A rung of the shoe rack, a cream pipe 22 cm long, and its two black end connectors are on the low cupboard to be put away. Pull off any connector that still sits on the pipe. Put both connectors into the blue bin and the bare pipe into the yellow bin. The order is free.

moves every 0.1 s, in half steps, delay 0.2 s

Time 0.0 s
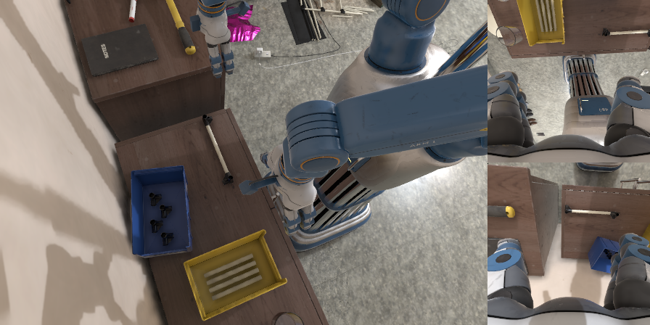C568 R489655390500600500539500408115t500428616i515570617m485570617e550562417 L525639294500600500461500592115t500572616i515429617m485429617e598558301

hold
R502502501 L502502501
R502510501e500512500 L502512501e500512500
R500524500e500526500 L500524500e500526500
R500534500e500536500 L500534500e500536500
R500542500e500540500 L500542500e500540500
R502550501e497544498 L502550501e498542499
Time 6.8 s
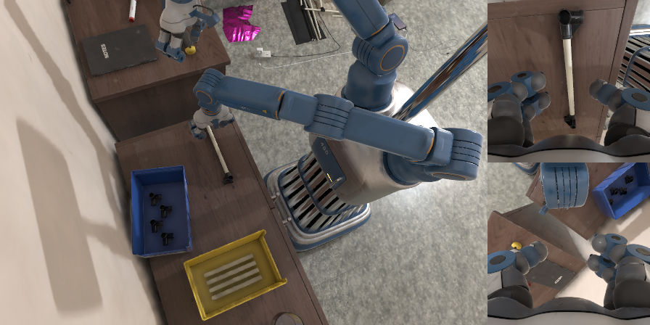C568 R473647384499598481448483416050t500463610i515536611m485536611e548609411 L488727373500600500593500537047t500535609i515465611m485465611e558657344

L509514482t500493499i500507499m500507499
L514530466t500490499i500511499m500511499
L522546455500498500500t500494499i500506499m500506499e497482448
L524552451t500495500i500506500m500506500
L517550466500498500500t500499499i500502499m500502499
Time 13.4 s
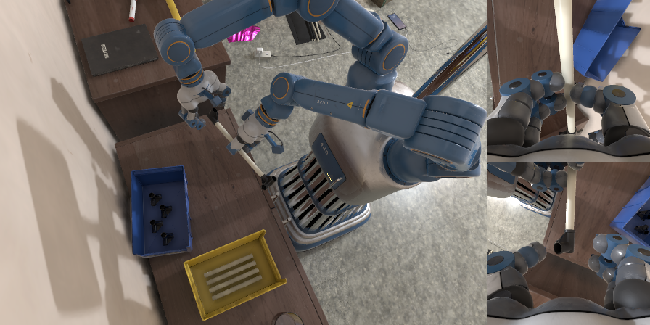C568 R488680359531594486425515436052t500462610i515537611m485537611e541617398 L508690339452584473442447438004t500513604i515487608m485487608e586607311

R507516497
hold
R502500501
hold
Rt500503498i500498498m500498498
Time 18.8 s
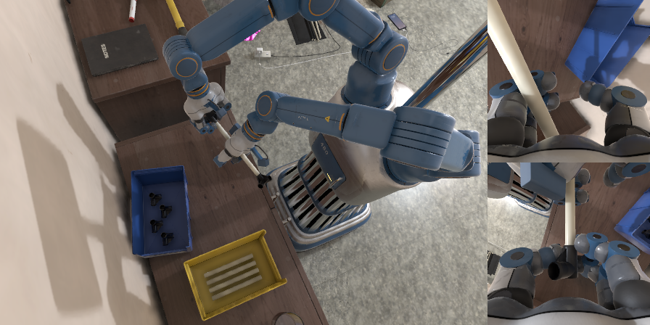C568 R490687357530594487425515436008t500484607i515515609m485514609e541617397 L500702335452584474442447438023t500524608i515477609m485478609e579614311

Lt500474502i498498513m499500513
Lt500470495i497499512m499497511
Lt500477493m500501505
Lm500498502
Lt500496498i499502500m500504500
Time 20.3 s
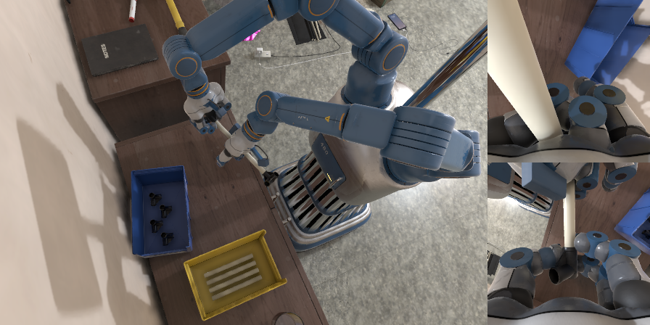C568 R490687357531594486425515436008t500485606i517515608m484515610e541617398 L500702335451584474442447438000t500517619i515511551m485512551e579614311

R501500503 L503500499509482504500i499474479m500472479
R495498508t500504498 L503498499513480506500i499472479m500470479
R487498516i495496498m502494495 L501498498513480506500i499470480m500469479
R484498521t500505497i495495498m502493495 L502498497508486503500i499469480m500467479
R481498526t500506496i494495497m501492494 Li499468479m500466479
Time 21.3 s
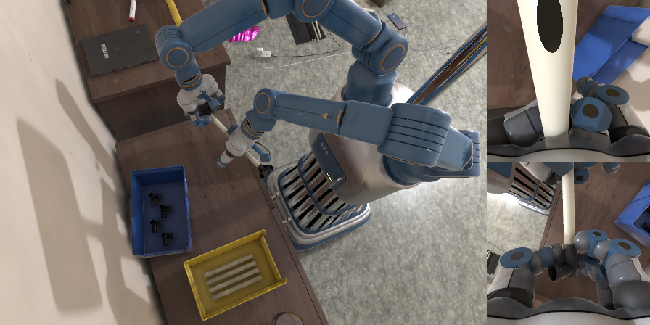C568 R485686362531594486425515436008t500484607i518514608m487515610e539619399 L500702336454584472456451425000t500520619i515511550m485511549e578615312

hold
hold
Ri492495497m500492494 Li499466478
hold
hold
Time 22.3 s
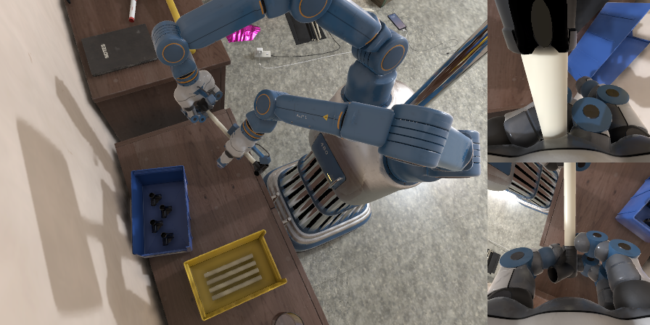C568 R484686364531594486425515436008t500484607i517515608m485515610e538620400 L500702335453584473450449429000t500520619i515511550m485512549e578615312

R522504476
R521504475
R520504477t500505497i500495498m503494495
R515502484
R509498489t500504498i503495498m501498498
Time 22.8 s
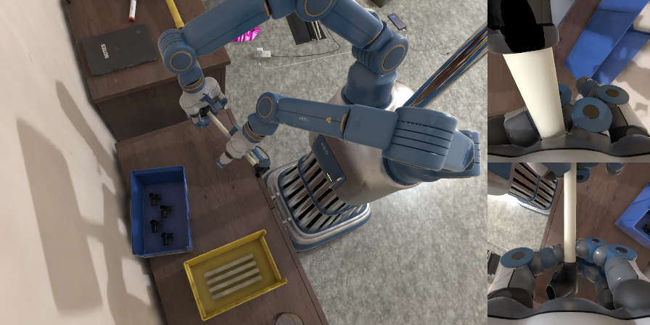C568 R488687360531594486424515436004t500486606i510514608m485511607e540618399 L501701335451584475446449433000t500520619i515511550m485512549e579614310

R505496492i503495498m500499500
Ri503495498 Lm501465478
Ri503494497m499499500
hold
Rt500503499i502496498m499499500
Rt500501499i501499499m501500500
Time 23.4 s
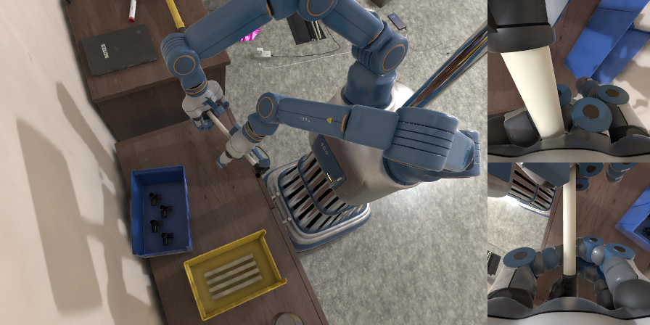C568 R489687359530594487424515436000t500488605i511513609m485508605e541617398 L500701335451584476446449433000t500520619i515511550m485512549e580614310

Rt500499500i500501500m501501500
Rt500498500i500501500m501502500 Lm500465478
Rt500498500i500502500m500503500
Rt500498499i500503499m500503500 L501502503
Rt500494499i501506499m500508501
Rt500487500i503512500m499515502
Rt500482501i503513501m499518503
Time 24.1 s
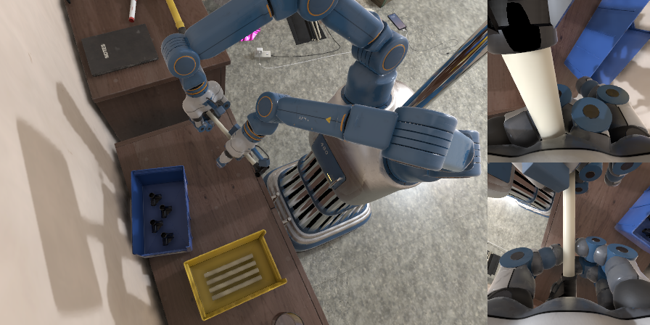C568 R490687358531594486425515436007t500484606i511516609m486512606e541617398 L500701335452584475446449433000t500520619i515511550m485512549e579614310

Ri503511501
R502500501t500493501
Rm500504501
Rt500501501
R501498503
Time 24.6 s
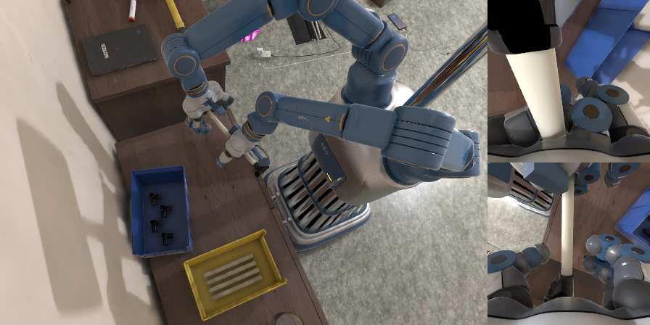C568 R490687358531594486425515436040t500467607i515530609m485530609e541617398 L500702335452584475445449434000t500520619i515511550m485512549e579614311

R498498506499500502500
R494498513497500505500
R491496518495500508500
R488494523494500510500
R487494525492500509500
R488494523492500509500
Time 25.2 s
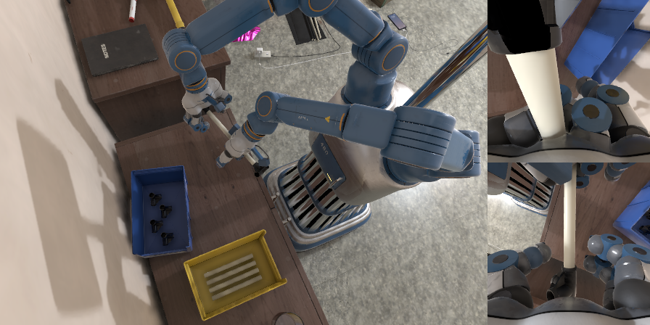C568 R488687361527595484424511436039t500468608i515530609m485530609e542616400 L500702335452584475445449434000t500520619i515511550m485512549e579614311

R491496518495502508500
R496496509
R501498503
hold
Li498466478
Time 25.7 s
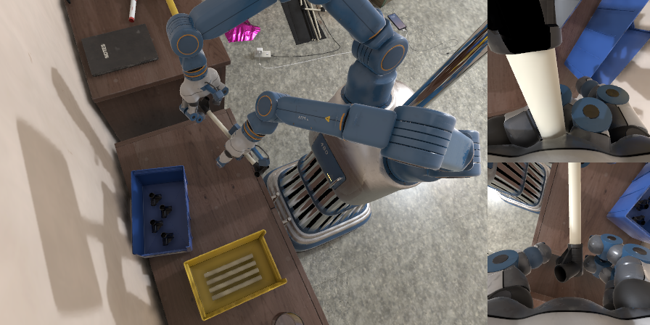C568 R485686366520596479423502436039t500468608i515530609m485530609e544613405 L500702335452584475445449434000t500520619i515511550m485512549e579614311

R500498500500498500500t500503500i501497500m500498500
R498498496500496500500t500505500i501495500m500496500 Lm501465478
R494500494498494499500t500505500i500495500m500496500
R494500494499494497500t500505500i500495500m500495500
R495498497501496498500t500505500i500495500m500495500
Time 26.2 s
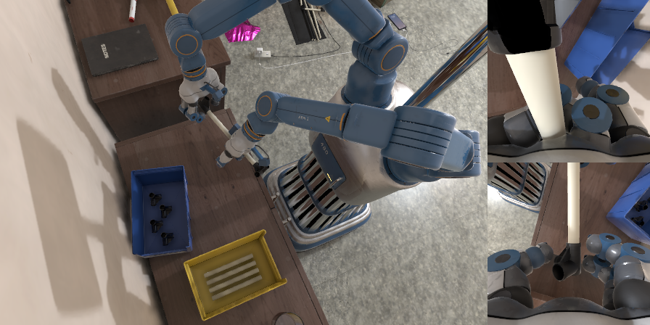C568 R485685365521596479425502434034t500471608i515528609m485528609e543613405 L500702335452584475445449434000t500520619i515511550m485512549e579614311

Rt500505500i500495500m500495500
R503500499500498500500t500505500i500495500m500495500 Li499466478
Rt500505500i500495500m500495500 Lm500465478
R500500500t500505500i500495500m500495500
Rt500505500i500495500m500495500
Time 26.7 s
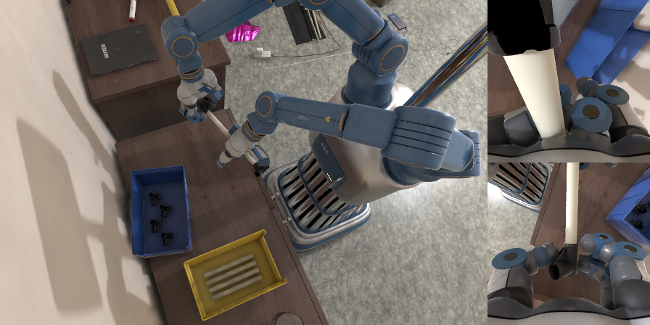C568 R484685364522595480427503432022t500477608i515522610m485522609e542615404 L500702335452584474446449434000t500520619i515511550m485512549e579614311

Rt500506499i500500499m500495500
Rt500501499m500497500
Rt500504497i500496498m500497498
Rt500507494i500492496m500495496 Li499474478m500473478
Rt500510492i500490494m500493494 Li500494489m500493488
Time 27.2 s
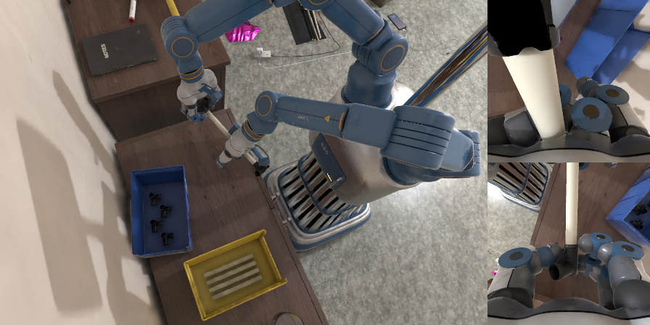C568 R484685364523595480427503432014t500482609i515520610m485517610e542615404 L500702335452584474446448434000t500520619i515511550m485512549e579614311

Rt500509494i500491495 Li500503507m500503508
Li500503508m500503508
Rm500495497 Li499502510m500502510
Li499501511m500501511
Li500501511m500501511
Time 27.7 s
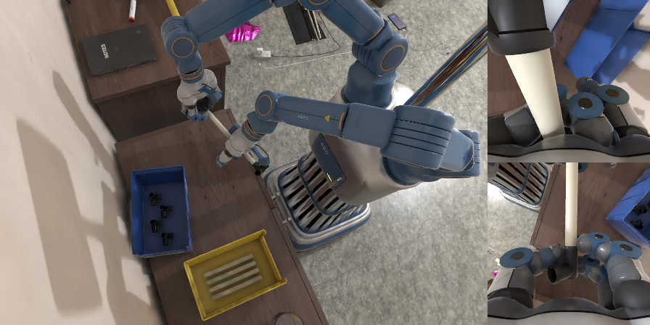C568 R484686364522595480426503432009t500485606i516517608m485515607e542615404 L500702335452584474446448434000t500520619i515514557m485515556e579614311

Li501500511m500501510
Li503499511m500501506
Li504499510m500502504
Li503501506m500502504
Li501503501
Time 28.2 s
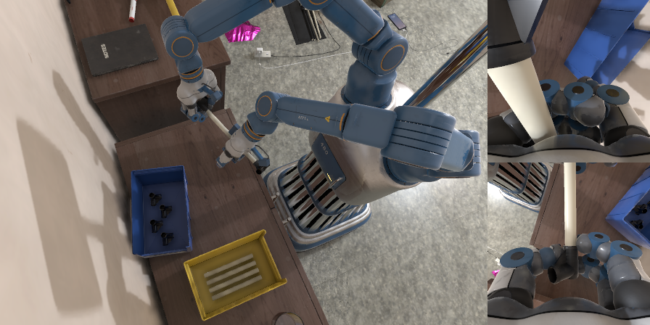C568 R484685364522595480427503432008t500485606i516517608m484515607e542615404 L500702335452584474446448434000t500520619i516515571m485516567e579614311

Li498504498m500502504
Li497504498m500501505
Rt500506496i498492496m501495497 L496498507500498500500i497504496m500501505
L489496514502496501500i497504495m500501505
L483494522503496502500i497504495
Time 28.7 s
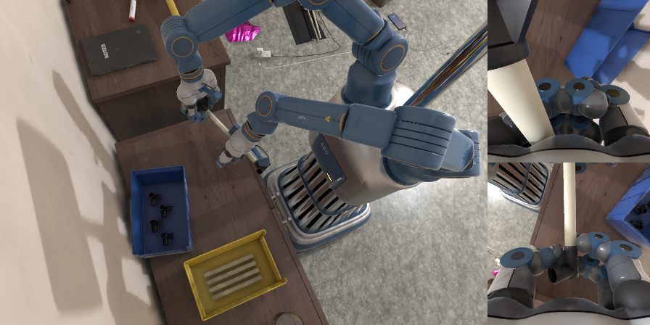C568 R484685364523595480427503432008t500485606i516517608m484515608e542615404 L500702335452584474446448434000t500521619i516519575m485518568e579614311

Rt500503498i498494497m501497498 L479492525503494502500i497504496
L479492525503494502500i498504497m500501505
L482494524503494502500i498503499
L486496517i499502501
L490496512502498501500i499501503m500501505
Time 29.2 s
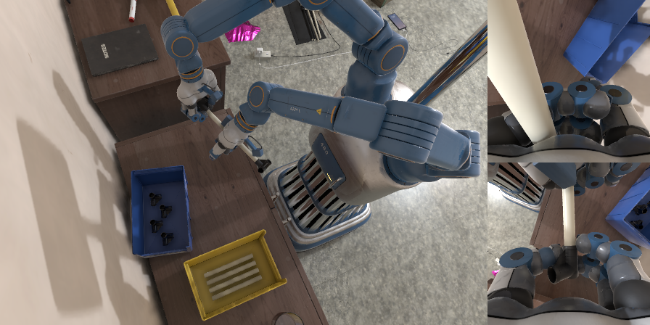C568 R484685364523595480427503432009t500484606i516517608m485515608e542615404 L495700341451584475450450430000t500524620i515521575m485518569e576616315

Li500500505
Li500499507
Li499498509m500501505
Li499497511
Lt500499500i499498484m500498485
Lt500499500i499482457m501472461
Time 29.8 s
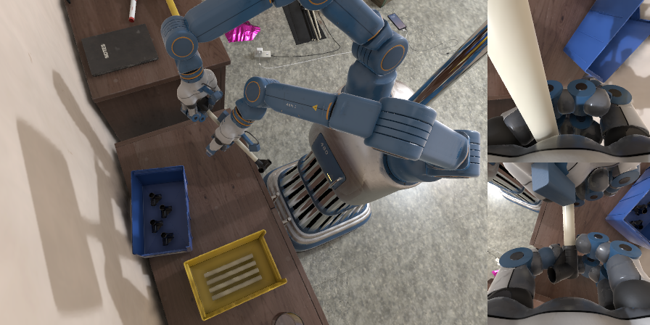C568 R484685364523595480427503432009t500484606i516517608m485515608e542615404 L493700344451584475452450428000t500524619i516521577m485519569e574618317

Lt500499500i499474454m501469463
Lt500498500m501469476
Lt500497500i499480481m500470481
Li499478481m500468481
Li499476481m500467481
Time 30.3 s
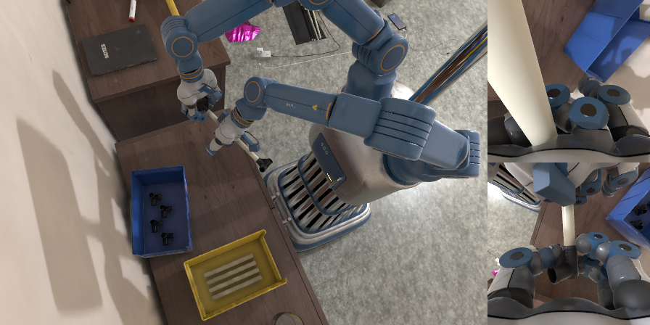C568 R484685364523595480427503432009t500484606i516516608m485515608e542615404 L493700343451584474452450428000t500522619i515512550m485512549e574618317

Li499473481m500466480
Li499472481m500465480
L502498501503498499500i499470481m500464479
L502498501506492502500i499468482
Rt500504498m501496497 L501498498510484506500i498467482
Rt500505498i498493497m501495497 L501498498512482508500i498466481e500502493
Rt500506497i497493496m501494496 L501496498513480506500
Ri497492496 L502496497513480506500i498465480
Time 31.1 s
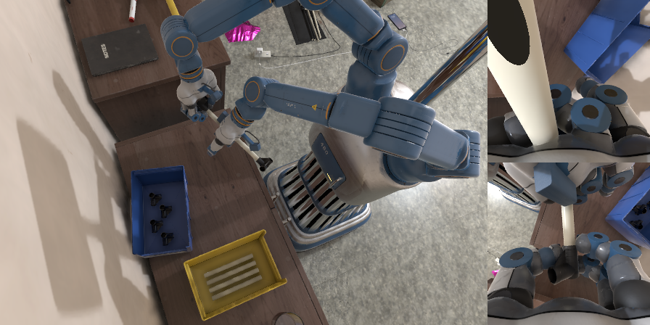C568 R484685364522595480427503432009t500484606i516516608m485515608e542615404 L493700344452584474455451425000t500520619i515512549m485512549e574618317

R502504504 L502496497513480506500i499464480
R496502509 L499494497511486505500
R489502517
R484502521
R481502526
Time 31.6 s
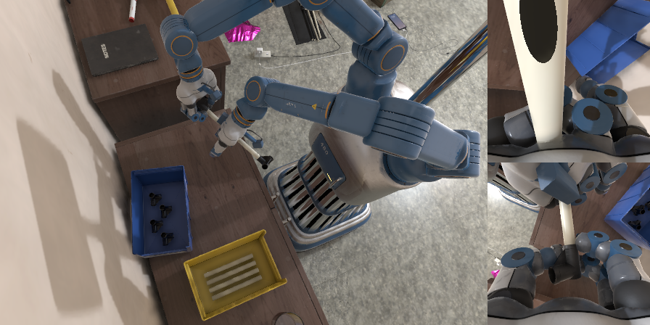C568 R484684364522595479427502432007t500486606i517516608m486515607e541616404 L494700344452583473471456415000t500520619i515512549m485512549e574618317

R479500529i494493496
R478498531t500506495i497493496m497495497
R480498528
R484500525
hold
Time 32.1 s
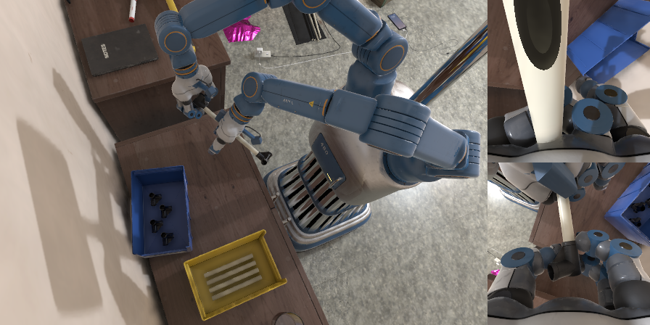C568 R481684366523595479427503432007t500485607i518516608m487515608e539618404 L493700345454584472472456415000t500520619i515512549m485512549e573619319

hold
hold
hold
Rt500504498i497495498m501497498
hold
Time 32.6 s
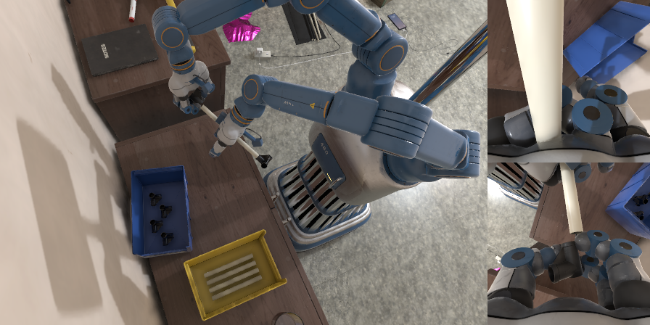C568 R479684369522595480426503432006t500486606i518515608m484514608e539619405 L493700344454584471473456415000t500520619i515512549m485512548e574618317

hold
hold
R495496504
R490496508
R489496510
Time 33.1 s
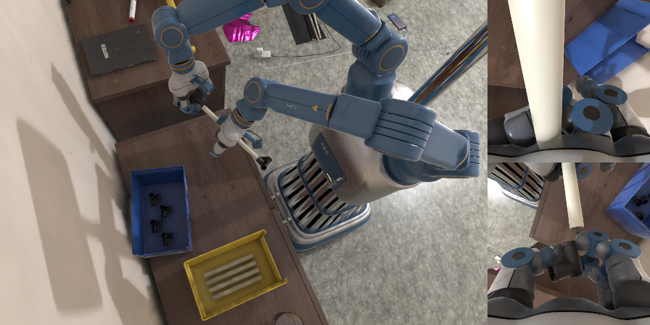C568 R479684369523595480427503432007t500486606i518515609m485514608e539619405 L493700343452584475472458414000t500520619i515512549m485512548e575618316

R491496511
hold
R499498502
hold
hold
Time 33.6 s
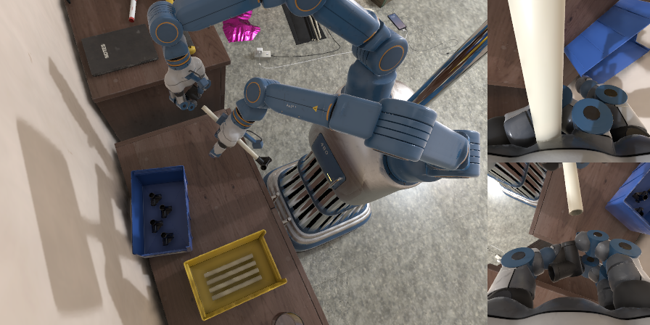C568 R476683372523595480427503432007t500486606i518515609m485515608e537621405 L493700343452584475472458414000t500520619i515512549m485512548e575618316

R483496501500510500500 L494498477512488500500
R466492497500524500500 L488496452526474500500
R467500469503542499500 L482494431538464500500
R481510440503558499500i498494496 L479492422545458500500
R490514427501564498500t500505497m501496498 L479492418548456500500
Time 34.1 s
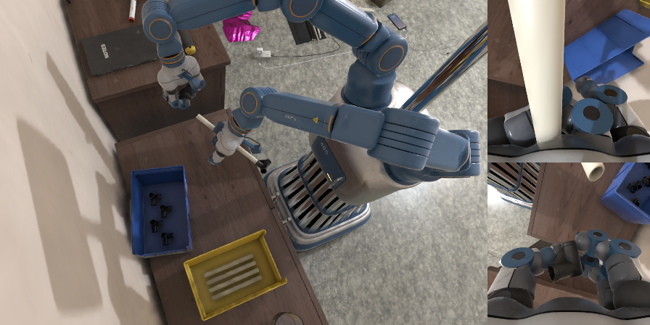C568 R471683371520595478418503442007t500486606i518515609m485515608e535624404 L491699336455587480485470406000t500520619i515512549m485512548e575618312

R491514425498564496500t500506496i498493495m501495497 L476492418547456501500
R488516426496564495500i498492495m501494497 L476494418547456501500
R490516427496564495500 L476494418547456501500
R490514427494564494500 L476494418548456503500
R490516427493564493500 L479494418548454503500
